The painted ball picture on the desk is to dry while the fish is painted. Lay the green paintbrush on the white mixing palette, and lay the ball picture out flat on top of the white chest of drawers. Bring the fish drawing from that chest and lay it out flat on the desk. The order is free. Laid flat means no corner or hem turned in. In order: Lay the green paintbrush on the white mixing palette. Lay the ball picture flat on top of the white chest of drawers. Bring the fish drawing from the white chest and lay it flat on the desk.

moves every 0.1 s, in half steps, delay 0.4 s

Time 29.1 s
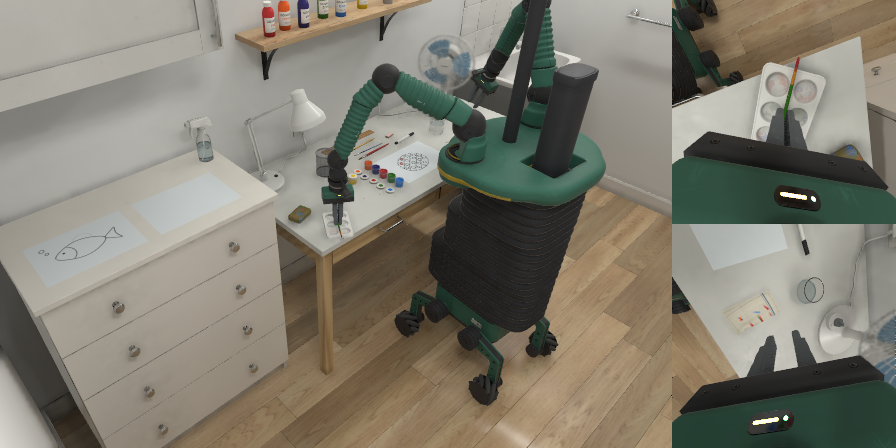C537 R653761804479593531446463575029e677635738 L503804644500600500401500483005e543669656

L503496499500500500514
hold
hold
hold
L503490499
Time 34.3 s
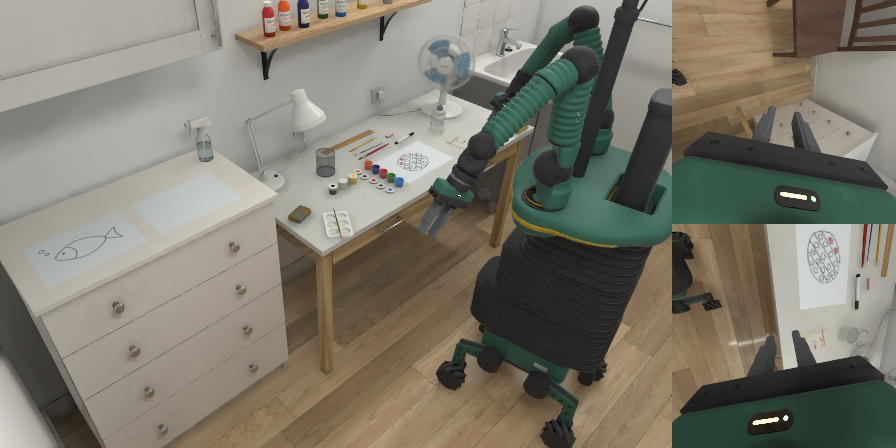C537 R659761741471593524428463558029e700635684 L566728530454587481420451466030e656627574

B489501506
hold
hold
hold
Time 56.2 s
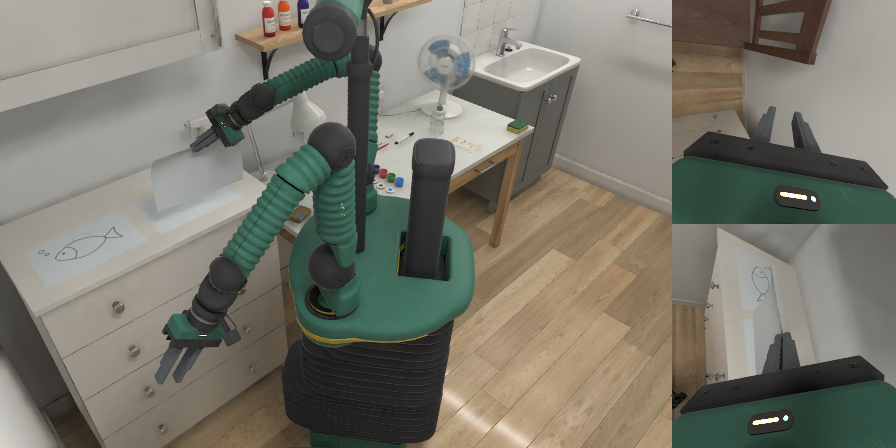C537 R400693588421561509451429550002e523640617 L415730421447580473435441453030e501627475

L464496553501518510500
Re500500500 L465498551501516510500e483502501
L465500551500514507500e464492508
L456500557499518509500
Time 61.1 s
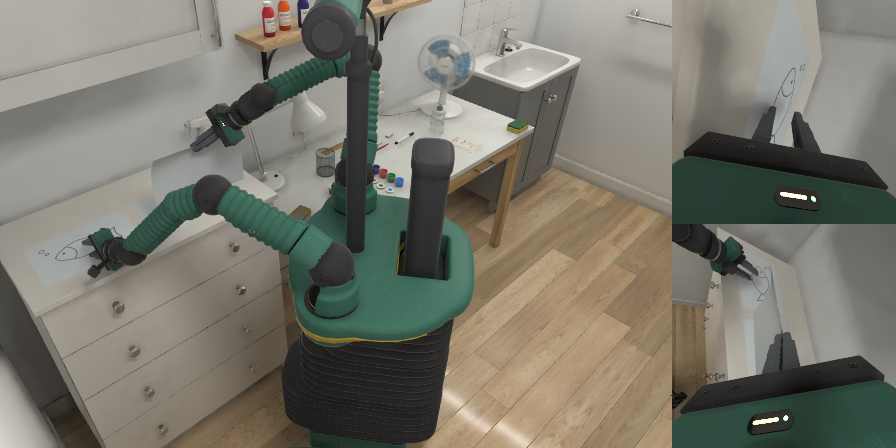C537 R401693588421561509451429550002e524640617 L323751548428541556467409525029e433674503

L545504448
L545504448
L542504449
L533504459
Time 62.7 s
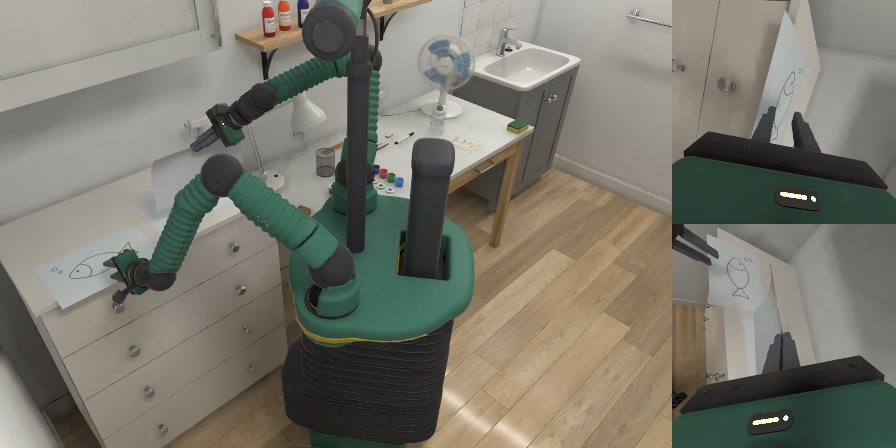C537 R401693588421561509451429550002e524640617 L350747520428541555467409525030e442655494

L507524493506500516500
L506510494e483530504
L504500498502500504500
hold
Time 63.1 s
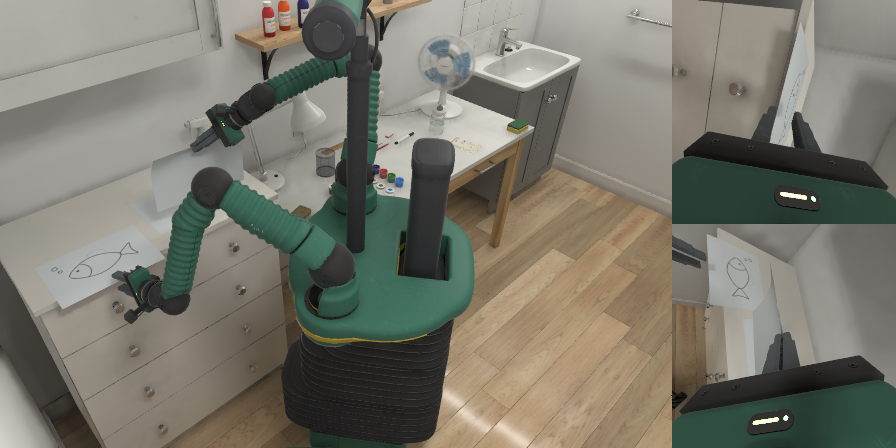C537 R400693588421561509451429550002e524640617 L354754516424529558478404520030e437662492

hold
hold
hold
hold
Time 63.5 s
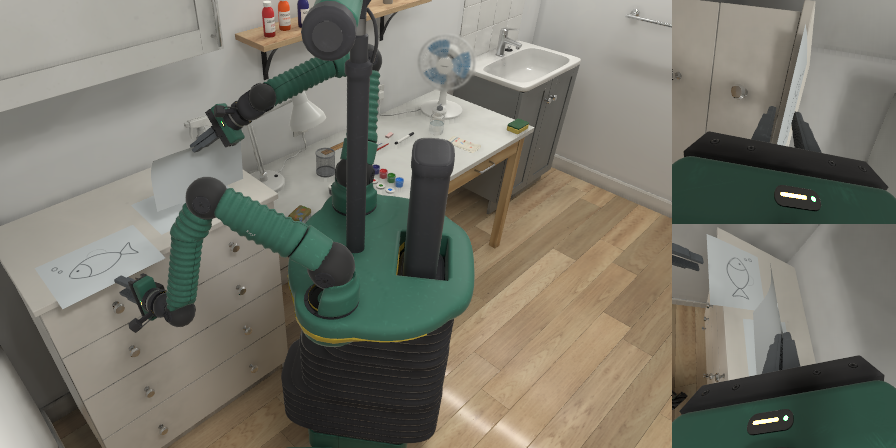C537 R400693588421561509451429550002e524640617 L355757515423524559484403518030e433668492

L498496503
L492496509
L484496514
L480496516
L478496519
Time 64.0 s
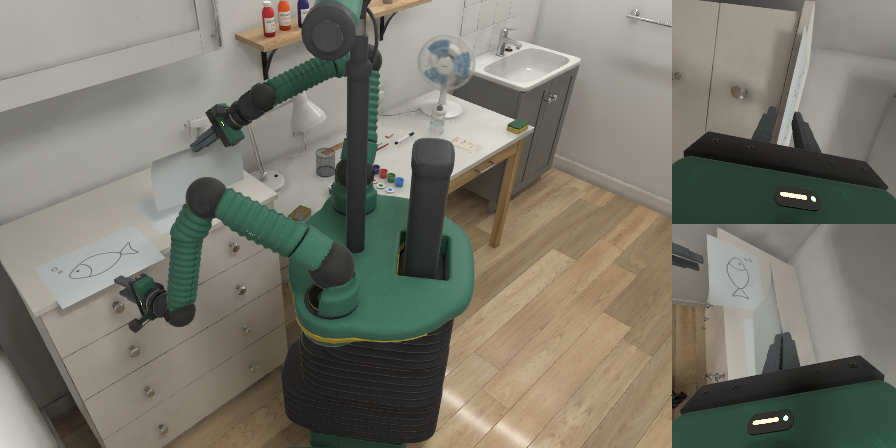C537 R400693588421561509451429550002e524640617 L355757515422524559484403518030e433668492

L477494521
L475494520
L478494519
L484496514
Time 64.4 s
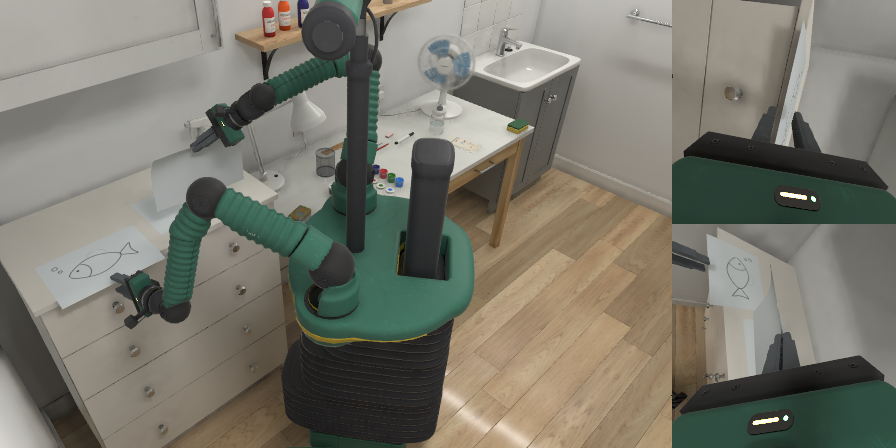C537 R400693588421561509451429550002e524640617 L351757518423523559484403518030e433669493

L490496508
L496496502500500500500
hold
L501496498
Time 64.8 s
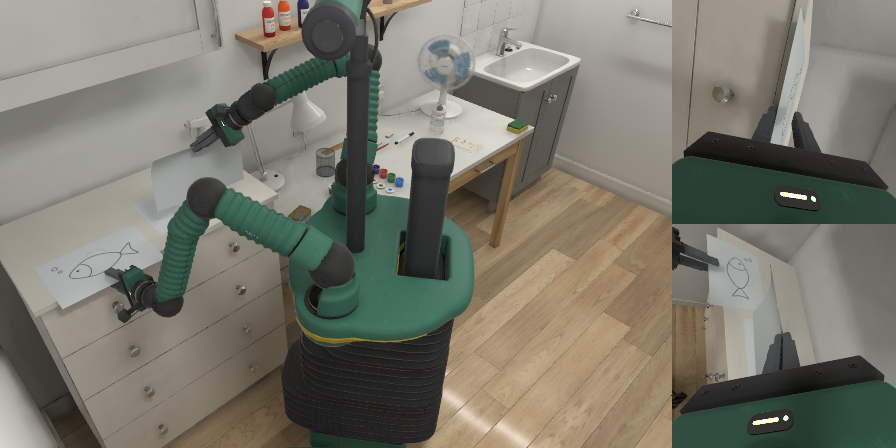C537 R400693588421561509451429550002e524640617 L346756523423523559484403517030e432670495

L501496498500500500471
hold
hold
hold
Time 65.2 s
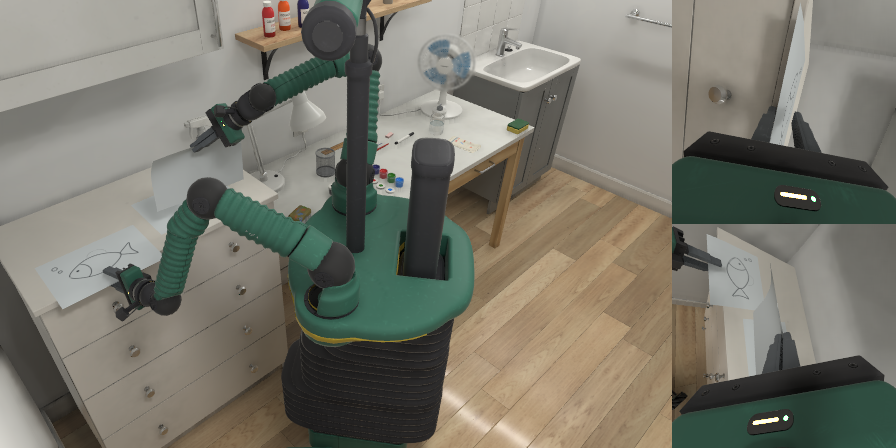C537 R400693588421561509451429550002e524640617 L344756524423524559484403518030e432671495

hold
hold
hold
L501484498
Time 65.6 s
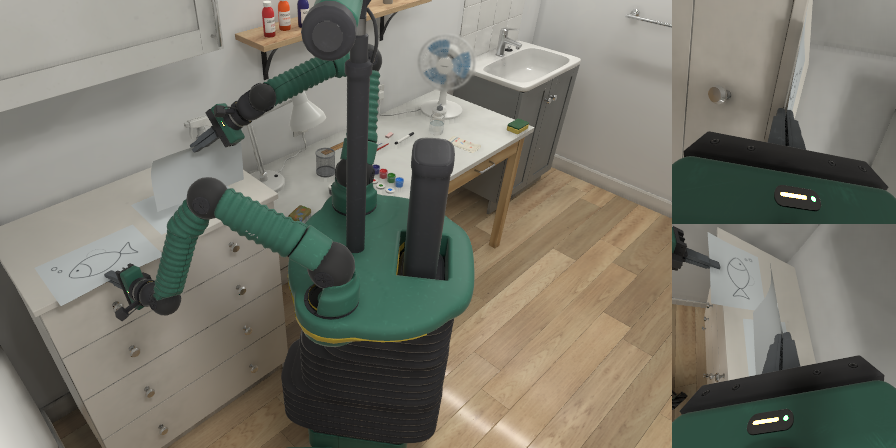C537 R400693588421561509451429550002e524640617 L344756524423524559484403518002e432671495

L501466498
L504442498
L504422498
L504410498498502499500
L504402498496502495500
L505396496493500493500
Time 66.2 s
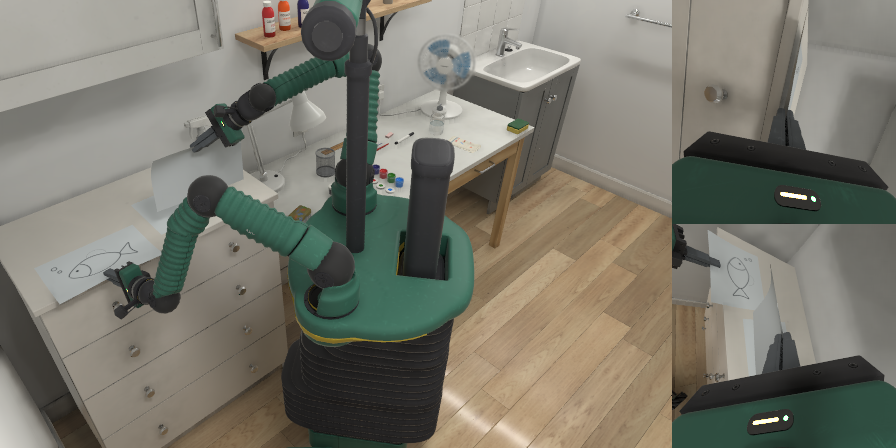C537 R400693588421561509451429550002e524640617 L344753524423524559483403518002e434668495

L507394493489500491500
L510396488487498487500
L516404479487496487500
L526422460489490488500
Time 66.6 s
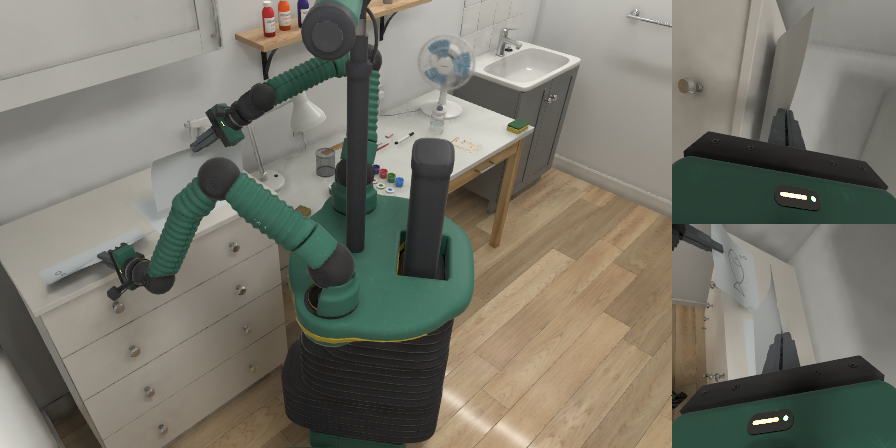C537 R400693588421561509451429550002e524640617 L345735523423526559482403519002e443655493

L537444438491482487500
L547464419495474485500
L558476406495470485500
L562482400495468485500
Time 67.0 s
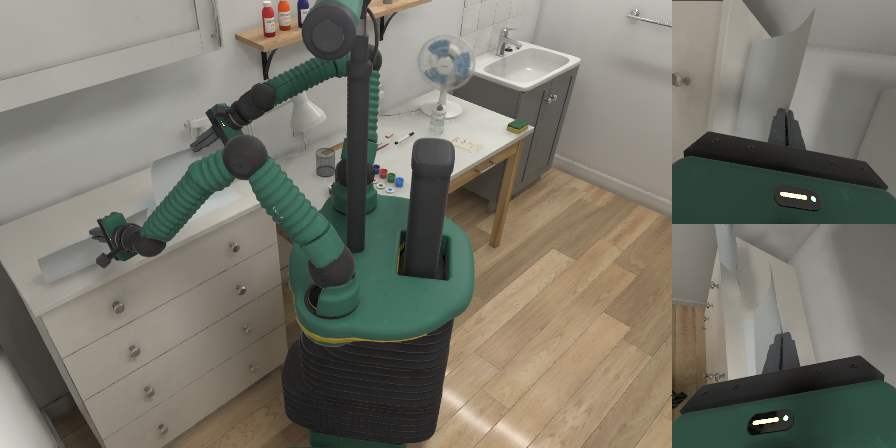C537 R401693588421561509451429550002e524640617 L347714521425537555474407527002e459640489

L562484400495468485500
L560484399496468483500
L561486401496468483500
L558488406495468485500
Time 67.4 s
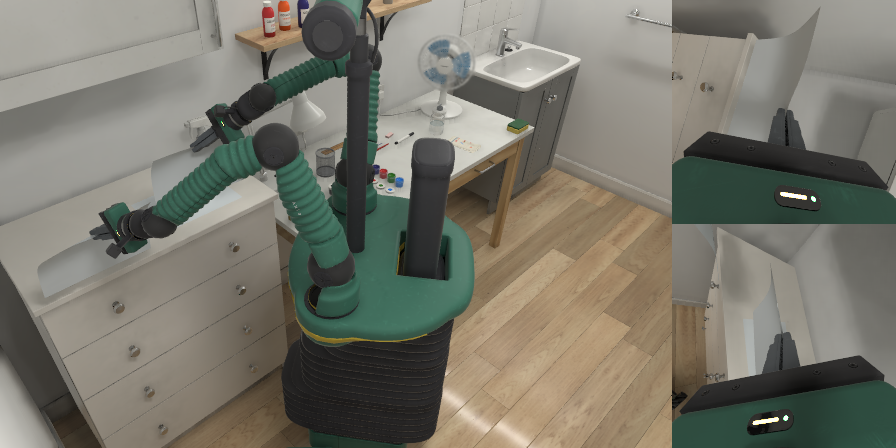C537 R400693588421561509451429550002e524640617 L356705505421547540461412525002e476631483

L553488410496470488500
L553486410497472486500
L559488405495470485500
L565488399496466483500
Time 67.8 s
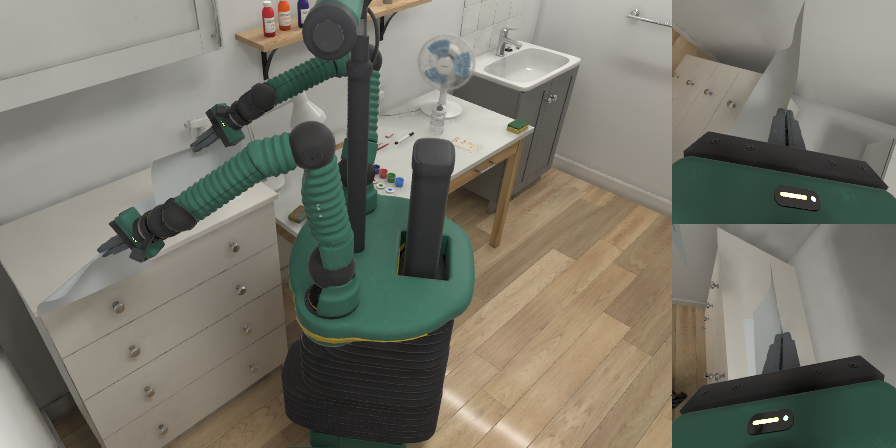C537 R401693588421561509451429550002e523640616 L368702487419555522448416518002e494627476

L568488398496464483500
L569486397495466482500
L568486398495466482500
L567486400496466483500
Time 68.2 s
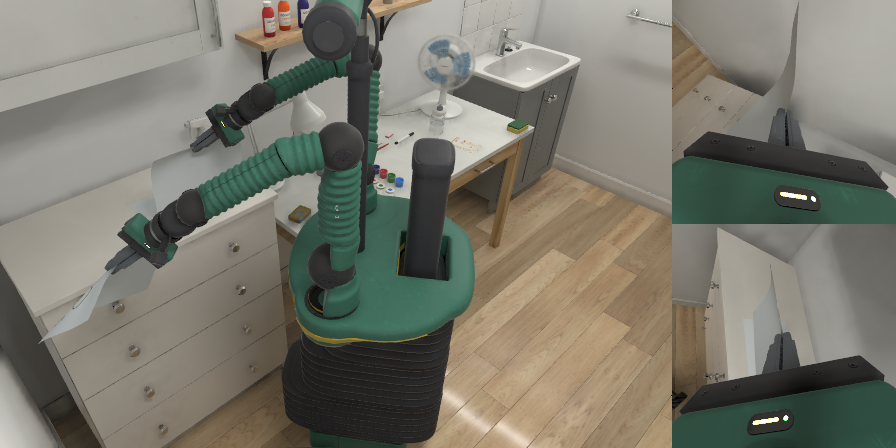C537 R400693588421561509451429550002e523639616 L381698465422563501438422507002e506627476

L563488405498468484500
L552492422497474486500
L538494444498480489500
L523498467500488493500
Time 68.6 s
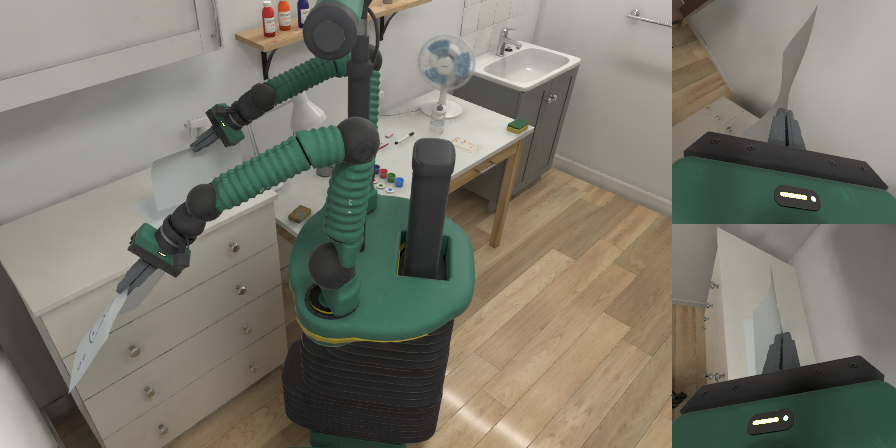C537 R401693588421561509451429550002e523639616 L393695447430569483431428495002e513628483

hold
hold
L503498499
hold
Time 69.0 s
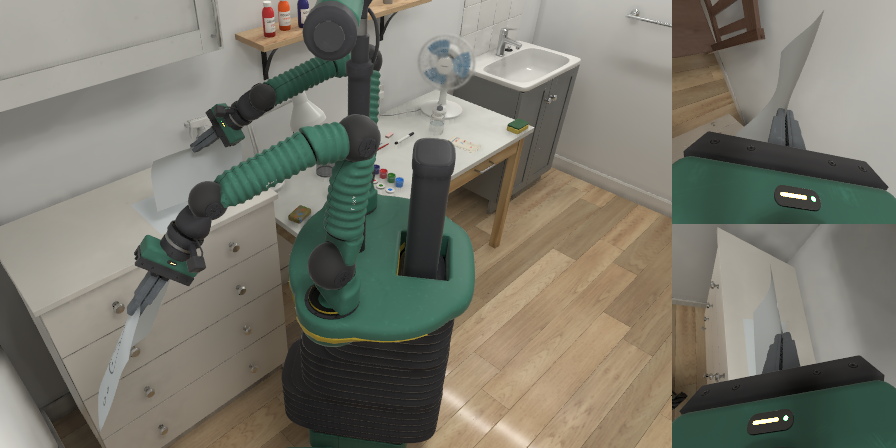C537 R401693588421561509451429550002e523639616 L404692430441574468427434482002e513629486

hold
hold
hold
hold
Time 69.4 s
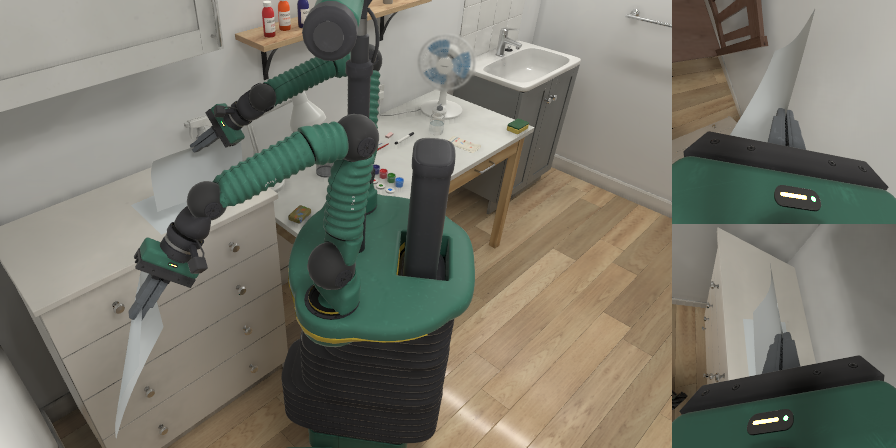C537 R400693588421561509451429550002e523639616 L406692427444575466426436479002e513628486

hold
hold
hold
hold
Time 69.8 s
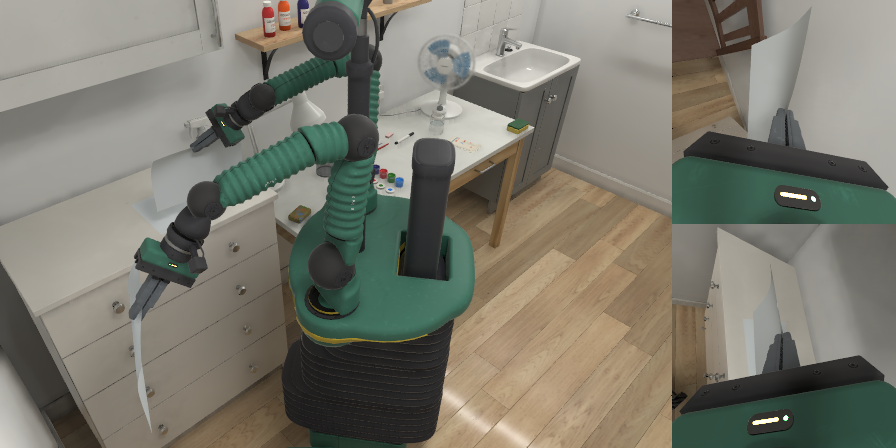C537 R400693588421561509451429550002e523639616 L406692427444576466426436479002e513628486

hold
hold
hold
hold
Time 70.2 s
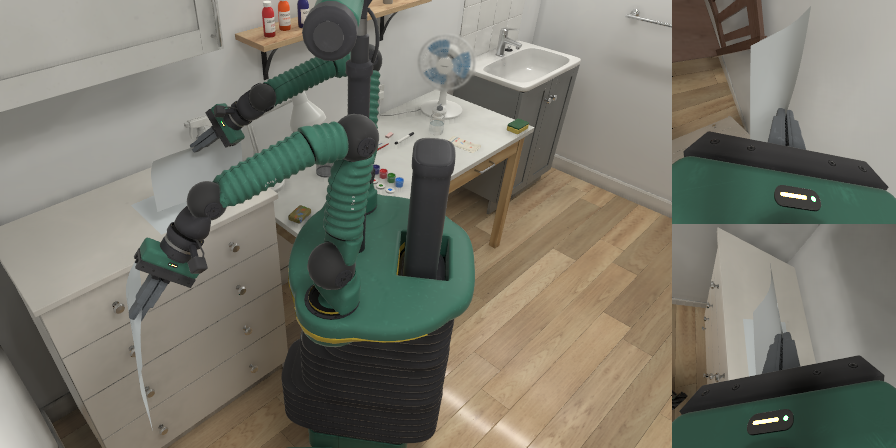C537 R400693588421561509451429550002e523639616 L406692427444576466426436479002e513628486

hold
hold
Re495508511
Re488518526
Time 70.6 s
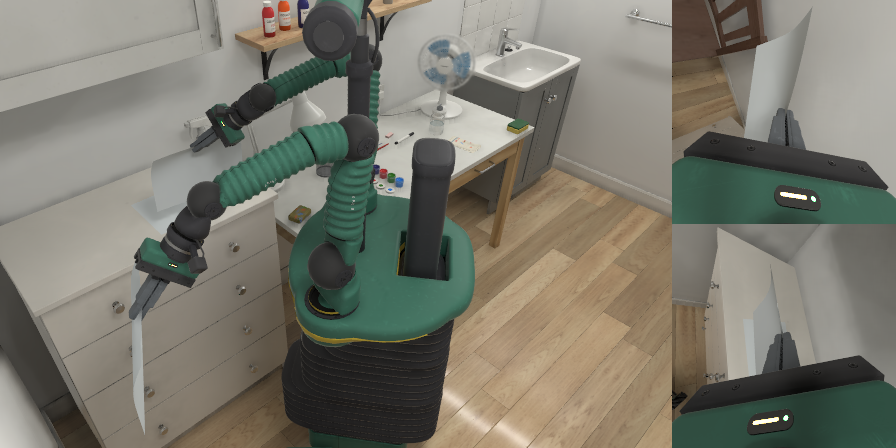C537 R400693588421561509451429550002e523639616 L406692427444576466426436479002e513628486

Re483522534
R494498494502500501500e478512519
R484500485503500502500
R463502469505500503500
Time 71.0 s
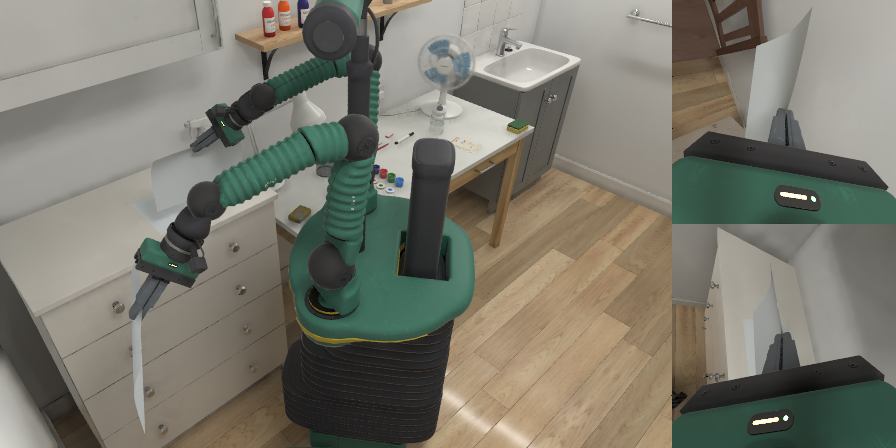C537 R401693588421561509451429550002e523640617 L406692427444576467426436479002e513629486

R440504452507502507500
R426508441511502509500
R421512435511500509500
R424506437510500511500
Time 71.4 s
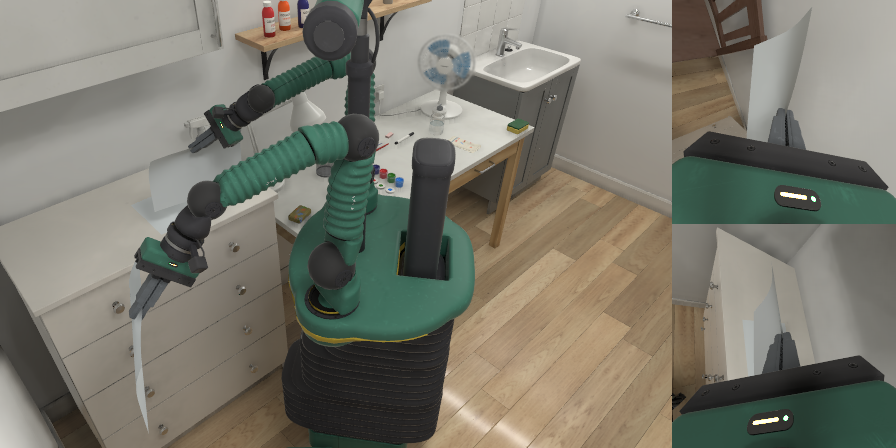C537 R399693587421561509451429550002e519642621 L406692427444575466426436479002e513629486

R431498444509500513500e426498445
R434498448508500510500e412524493
R428506449508500510500e395540504
R421510445510500511500e387550494
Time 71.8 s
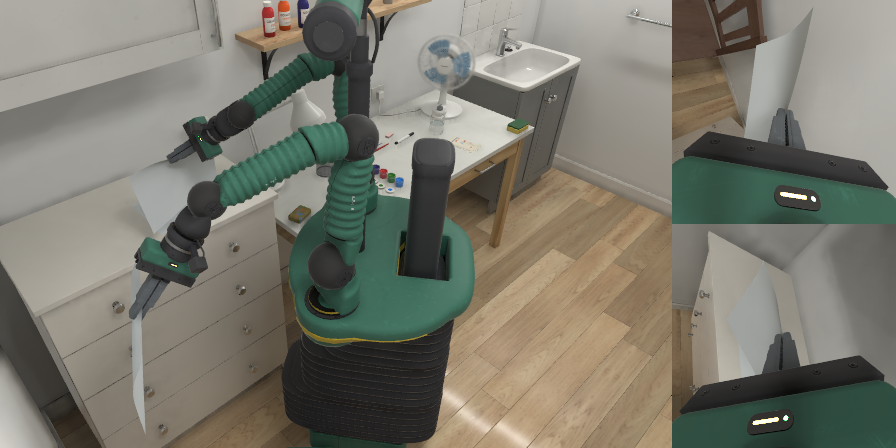C537 R386695578419557514455424546002e505633602 L406692427444575466426436479002e513629486

R416510439511500512500
R416510434511500512500
R419508434511500512500
R419508434511500512500
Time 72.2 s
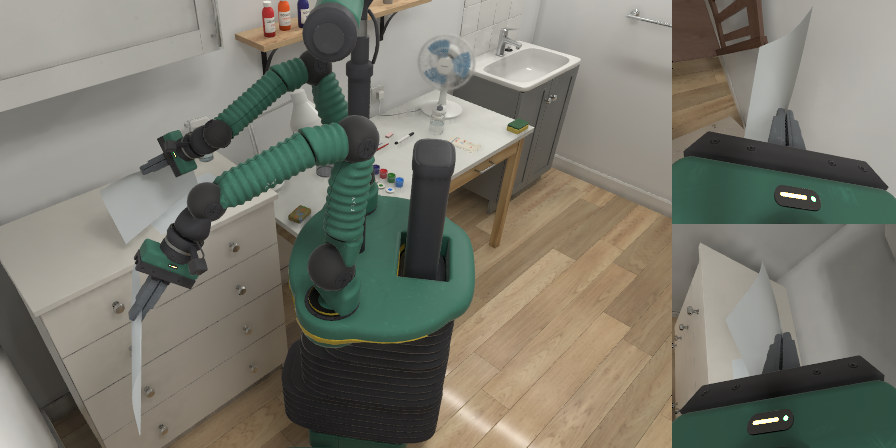C537 R368697564415549518461417541002e486636595 L406692427444576467426436479002e513629486

R420510436511500512500
R424516441511500512500
R435530456510500511500
R452548471506500509500
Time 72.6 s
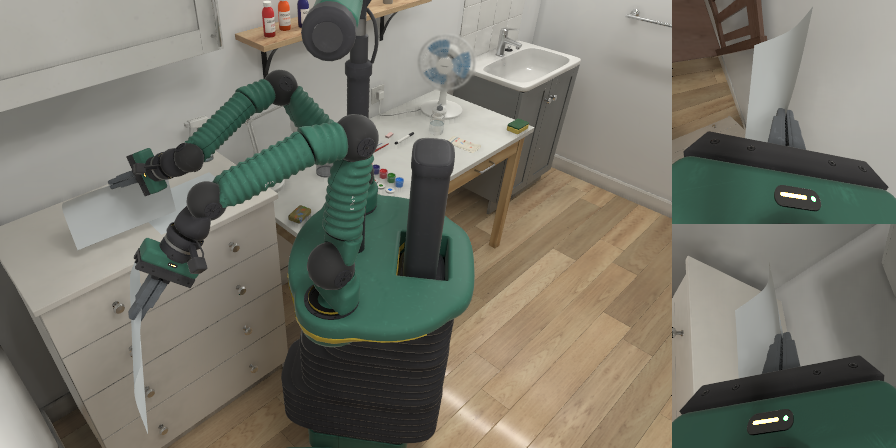C537 R350699550412541522467412534002e464649588 L406692427444576466426436479002e513629486

R474568485
R492582495
R511584490
R527580477
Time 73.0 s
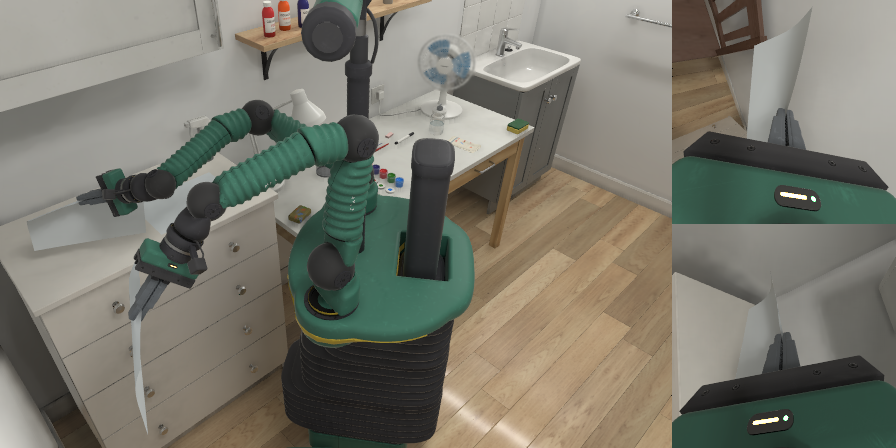C537 R333704538409534526474408528002e450663574 L406692426444576467426436479002e513629486

R537576464502500501500
R540574459
R539570461505502503500
R536568466507502507500
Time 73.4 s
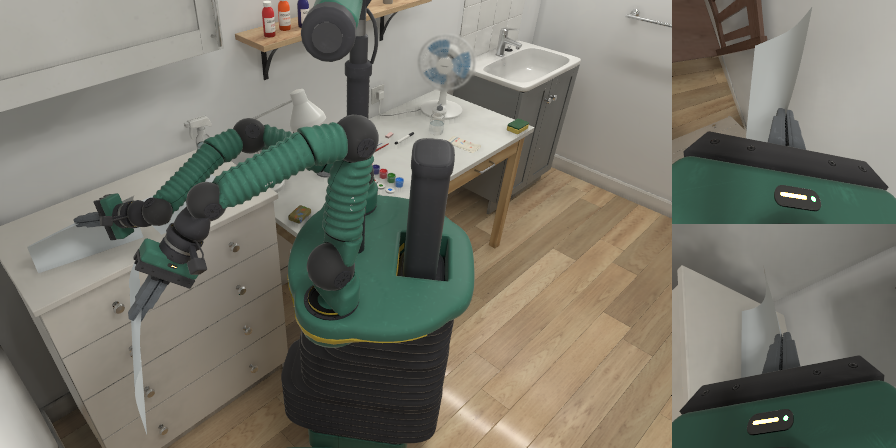C537 R330720535409531526476407527002e445673570 L406692427444576467426436479002e513629486

R532566473509500508500
R527562477511500509500
R520554484509500508500e494554472
R513546491506500506500
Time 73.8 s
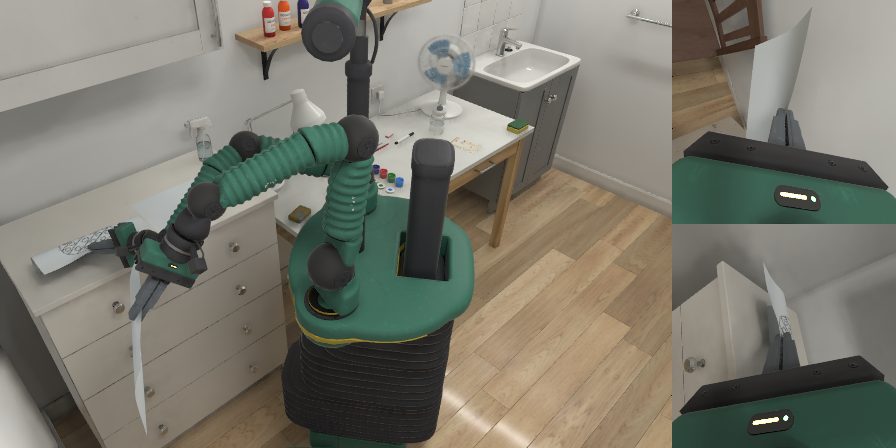C537 R338736526408530526477406525002e443680564 L406692426444576467426436479002e513629486

R507530497
R503516499
R502506501
hold
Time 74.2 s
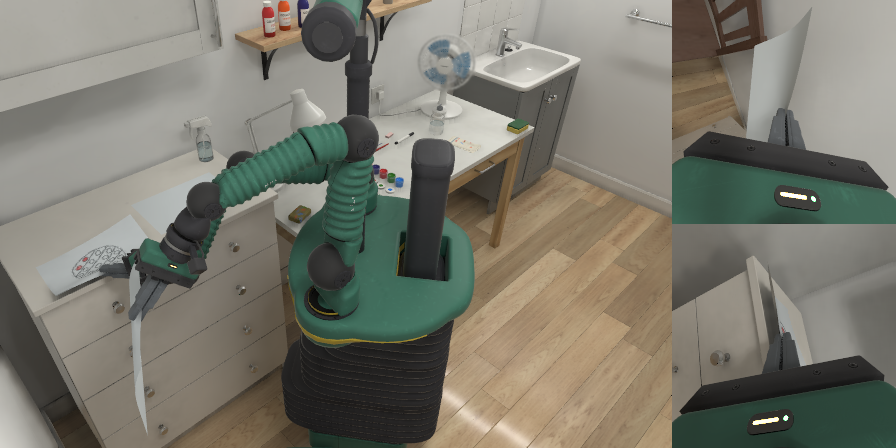C537 R343750521407522528483403518002e441691557 L406692427444576467426436479002e513629486

hold
R503496502
R503496502500500500540
R503496502500500500540
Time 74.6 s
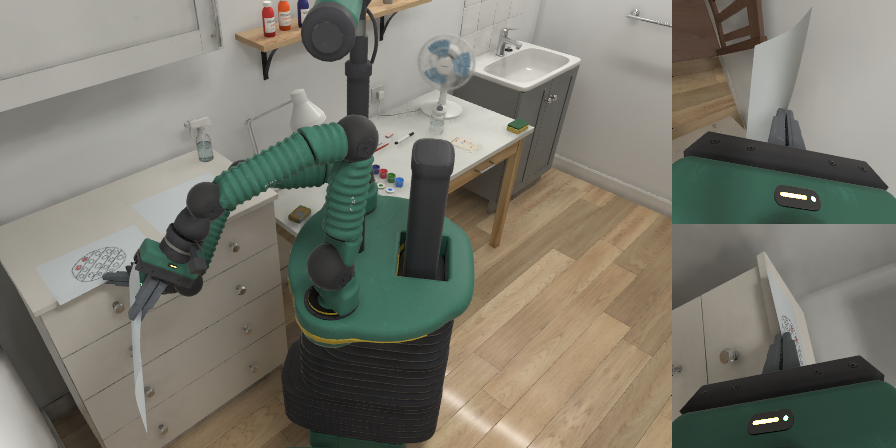C537 R344755520406521529484403518002e441695555 L406692427444576467426436479002e513629486

R502496501500500500540
R502496501500500500527
hold
hold
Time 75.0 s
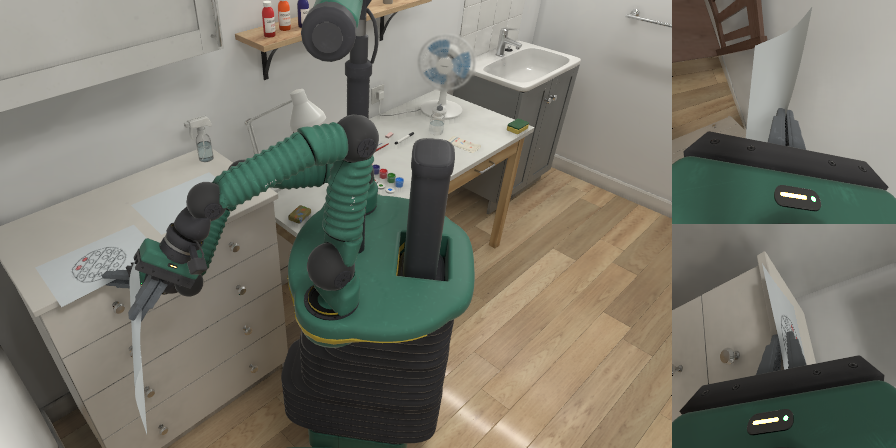C537 R344755520406521528484403518019e441695555 L406692427444576467426436479002e513629486

R504496500
R516496498
R530496493
R546494487
R556492484
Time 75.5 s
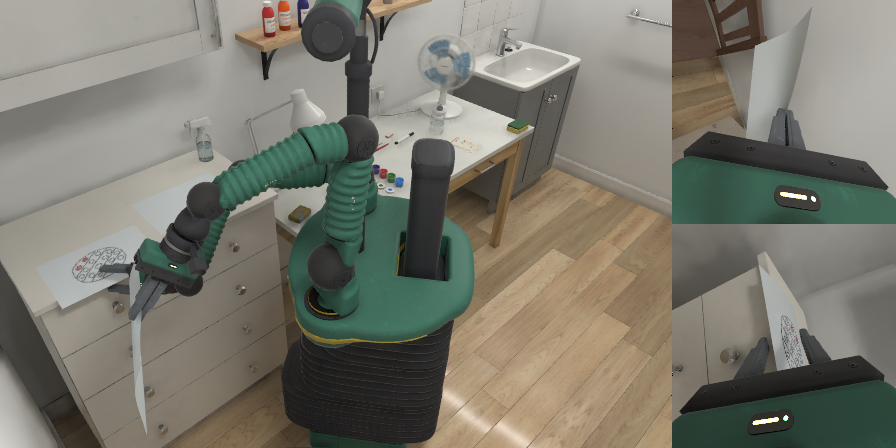C537 R344755520406521528483403518054e441695555 L406692427444576467426436479002e513629486

R549482486501500491500
R534468491503498481500
R519454500506498473500
R505448508505498470500
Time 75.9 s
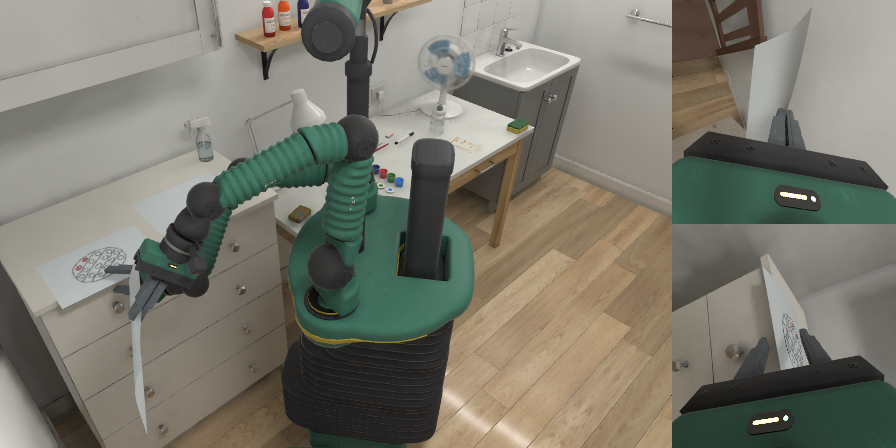C537 R348755519406521528483403517054e442693555 L406692427444576467426436479002e513629486

R490456522503498476500
R478472541503498485500
R466486557500500493500
R461494565499500497500
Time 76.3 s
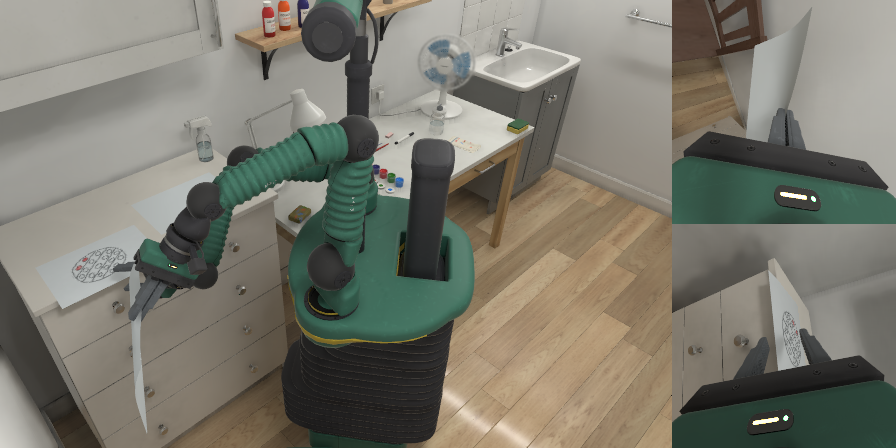C537 R357751516408529527474405516054e443684558 L406692426444576467426436479002e513629486

R462498563
R466502557
R478510538
R491520521
